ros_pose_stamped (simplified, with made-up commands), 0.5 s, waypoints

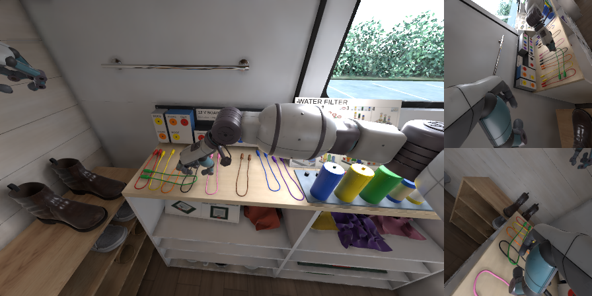R 672 93 43, 21 -3 -98, 8 100 -1, 17, tips 24 32 133, 26 85 135, 9 54 93. L 694 554 346, 44 25 -86, -51 86 -1, 16, tips 24 -33 133, 26 -84 135, 9 -54 93. Base. Head 0 35. Camera 263 0 454, 81 0 -58, 0 -100 0
right_pose: {position: {x: 0.6720, y: 0.0930, z: 0.0429}, orientation: {x: 0.040, y: 0.994, z: -0.009, w: 0.106}}
right_gripper: {position: 0.0170}
right_thumb: {thumb_x: 0.0241, thumb_y: 0.0321, thumb_z: 0.1329}
right_index: {index_x: 0.0255, index_y: 0.0846, index_z: 0.1355}
right_middle: {middle_x: 0.0088, middle_y: 0.0545, middle_z: 0.0931}
left_pose: {position: {x: 0.6941, y: 0.5540, z: 0.3463}, orientation: {x: -0.255, y: 0.931, z: 0.067, w: 0.254}}
left_gripper: {position: 0.0160}
left_thumb: {thumb_x: 0.0241, thumb_y: -0.0326, thumb_z: 0.1335}
left_index: {index_x: 0.0257, index_y: -0.0837, index_z: 0.1351}
left_middle: {middle_x: 0.0086, middle_y: -0.0542, middle_z: 0.0925}
base: {forward: 0.0000, left: 0.0000, turn_left: 0.000}
head: {pan: -0.002, tilt: 0.619}

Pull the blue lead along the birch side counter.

right_pose: {position: {x: 0.6718, y: 0.0932, z: 0.0453}, orientation: {x: 0.040, y: 0.994, z: -0.009, w: 0.105}}
right_gripper: {position: 0.0169}
right_thumb: {thumb_x: 0.0240, thumb_y: 0.0320, thumb_z: 0.1335}
right_index: {index_x: 0.0250, index_y: 0.0852, index_z: 0.1354}
right_middle: {middle_x: 0.0088, middle_y: 0.0540, middle_z: 0.0928}
left_gripper: {position: 0.0157}
left_thumb: {thumb_x: 0.0243, thumb_y: -0.0329, thumb_z: 0.1333}
left_index: {index_x: 0.0259, index_y: -0.0833, index_z: 0.1354}
left_middle: {middle_x: 0.0086, middle_y: -0.0545, middle_z: 0.0918}
